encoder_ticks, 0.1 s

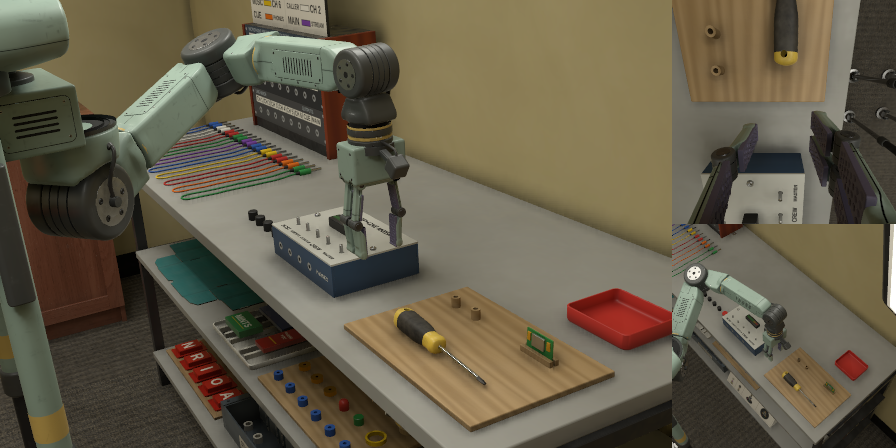R joints -36 110 79 117 67 91 10, 593 -182 125, -1 1 -100, -100 5 1, 52. Torso joints 610. Base. Camera -8 -1182 576, 44 83 -34, 86 -50 -8
1639,3294,2947,3380,2815,3081,2163,52,610,0,0,2048

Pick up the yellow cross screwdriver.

1744,3281,2956,3331,2832,3093,2107,52,610,0,0,2048
